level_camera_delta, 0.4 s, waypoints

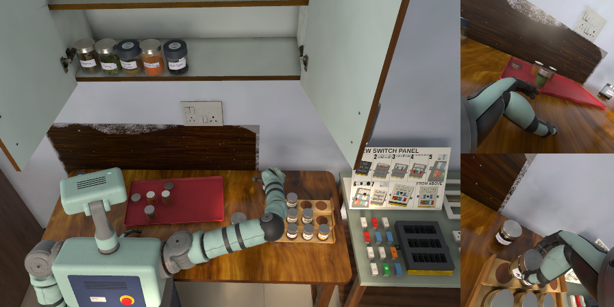R 155 1355 1068, 0 100 0, 48 0 88, 40, tips 12 12 105, 18 65 105, 3 66 105. L -461 1518 924, 92 34 21, 23 0 -97, 66, tips 13 0 104, 18 -78 106, 4 -78 106. Base. Camera 2267, -3 73 69, 100 4 0

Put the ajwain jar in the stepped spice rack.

R499550501500503500486t501511499i499494499m500495499 L500500500500499500501t500501500i500499500m500500500 B500500500
